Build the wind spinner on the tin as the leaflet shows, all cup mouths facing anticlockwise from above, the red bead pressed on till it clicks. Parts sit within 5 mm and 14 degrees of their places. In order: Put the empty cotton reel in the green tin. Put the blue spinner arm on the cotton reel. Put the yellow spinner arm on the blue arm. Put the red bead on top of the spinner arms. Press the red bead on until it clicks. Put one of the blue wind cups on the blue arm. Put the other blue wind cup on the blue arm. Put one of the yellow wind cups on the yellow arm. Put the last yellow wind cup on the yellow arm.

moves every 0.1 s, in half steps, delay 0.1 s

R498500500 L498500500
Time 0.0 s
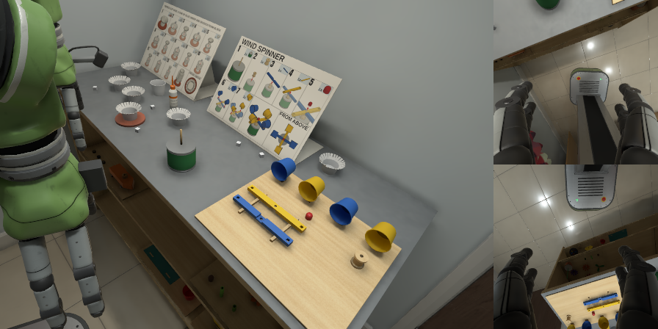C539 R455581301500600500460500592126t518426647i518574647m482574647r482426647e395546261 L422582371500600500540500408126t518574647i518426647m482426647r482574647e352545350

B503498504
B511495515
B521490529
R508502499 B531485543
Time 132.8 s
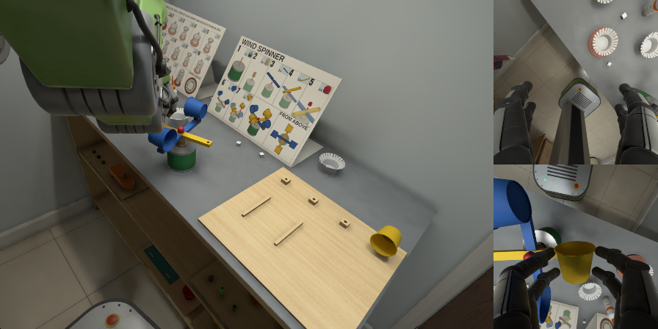C539 R447603426500600500409500541063t518460646i518539646m482536646r482463647e460556351 L393582444500600499600500507126t518574647i518426647m482426647r482574647e390543371

Rr500496500
hold
R501496496
R501478496
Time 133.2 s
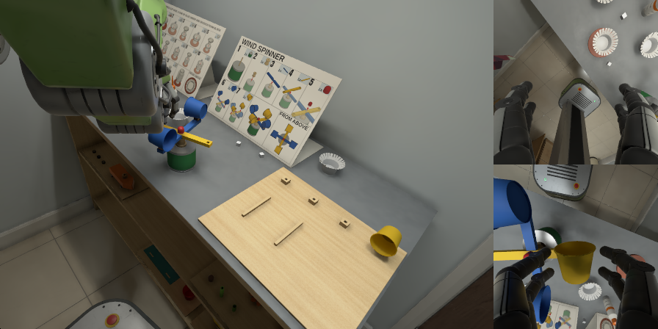C539 R447603426500600500409500541074t518455646i518545646m482545646r482456647e460556351 L393582444500600499600500507126t518574647i518426647m482426647r482574647e390543371

R501456496
R507434493
R521424485
R554448471500502500500
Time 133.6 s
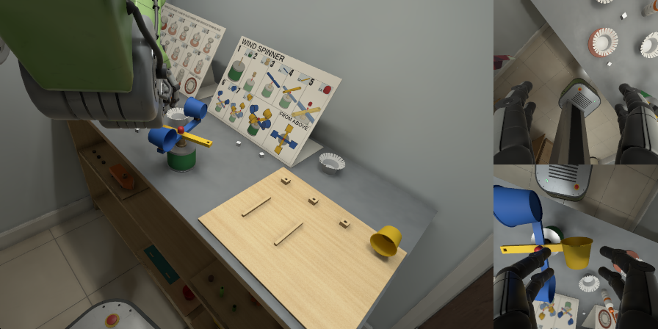C539 R449592425500600501409500541074t518455646i518545646m482545646r482455647e460554352 L393582444500600499600500507126t518574647i518426647m482426647r482574647e390543371

R583480456500506500500
R599500446498508500500
R601506445498506500500
R601508447498506498500
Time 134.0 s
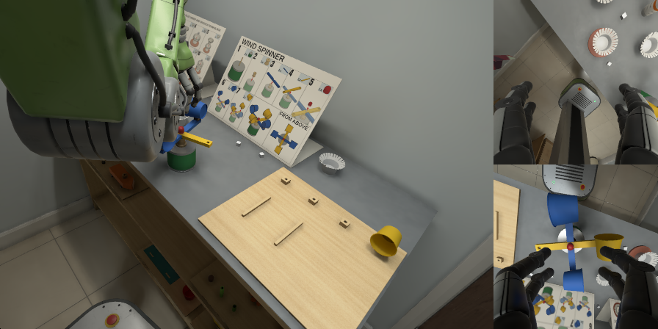C539 R466588416499600501411499545074t518455646i518545646m482545646r482455647e467554345 L393582444500600499600500507126t518574647i518426647m482426647r482574647e390543371

R601508449498508498500
R599510448498508500500
R599512448498508500500
R601512447498508498500
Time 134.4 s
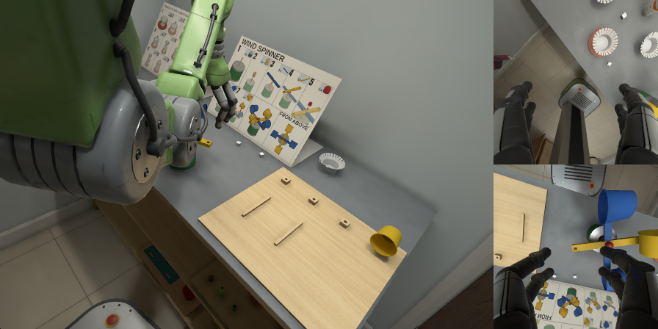C539 R488590405499600501413499549074t518455646i518545646m482545646r482455647e475556335 L393582444500600499600500507126t518574647i518426647m482426647r482574647e390543371

R601510447498508498500
R599510446498508500500
R599510448498506500500
R599510448500506498500
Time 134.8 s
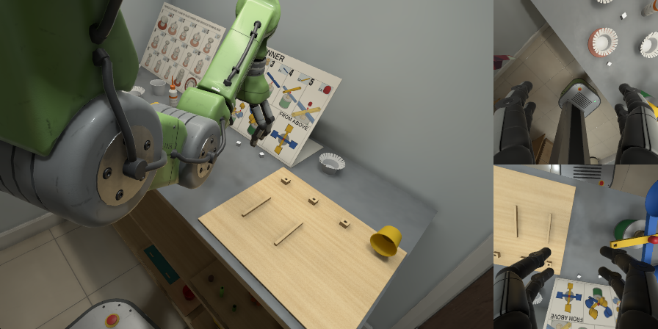C539 R510592394499600501416499554074t518455646i518545646m482545646r482455647e481557328 L393582444500600499600500507126t518574647i518426647m482426647r482574647e390543371

R597510448500508498500
R597508448498508498500
R599508448498508498500
R599508448500508498500
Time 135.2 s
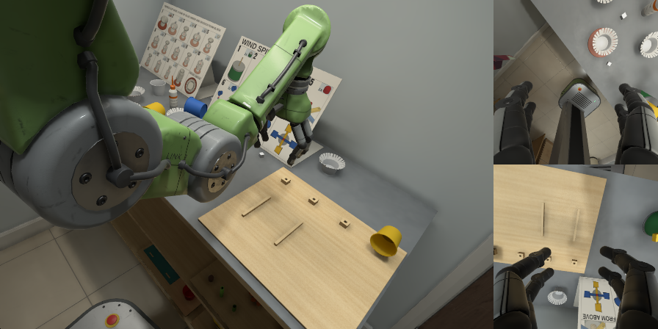C539 R531594383500600501419499559074t518455646i518545646m482545646r482455647e488558324 L393582444500600499600500507126t518574647i518426647m482426647r482574647e390543371

R596508450500508498500
R597508448498508498500
R597508448498506498500
R596508450500506498500
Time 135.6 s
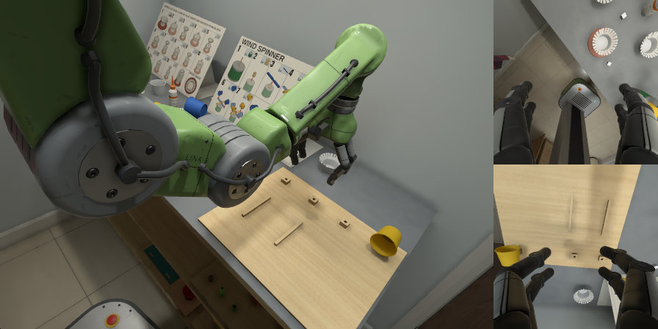C539 R553596372500600500423499563074t518455646i518545646m482545646r482455647e497557323 L393581444500600499600500507126t518574647i518426647m482426647r482574647e390543371

R596510450500508498500
R599510448500508498500
R598510450500508498500
R596514450500508498500
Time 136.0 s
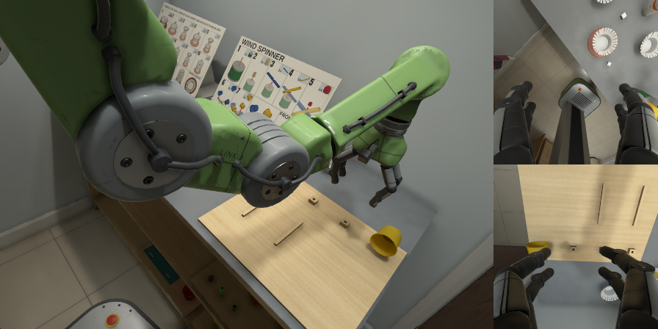C539 R575599361499600501426499568074t518455646i518545646m482545646r482455647e509555322 L393581444500600499600500507126t518574647i518426647m482426647r482574647e390543371

R592518451500506498500
R581528457501506496500
R565536467501506496500
R536538482
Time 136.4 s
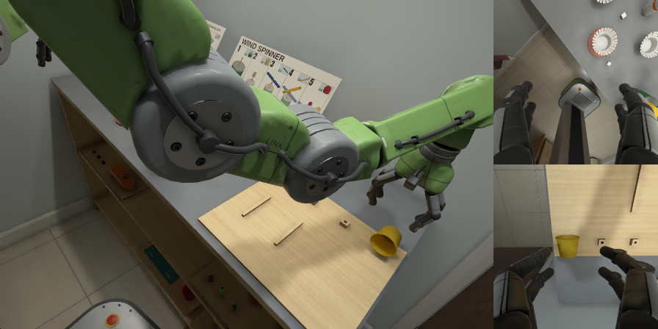C539 R594605351499600500430499571074t518455646i518545646m482545646r482455647e522550321 L393581443500600499600500507126t518574647i518426647m482426647r482574647e390543371

R509532495
R498518502
hold
R496498501
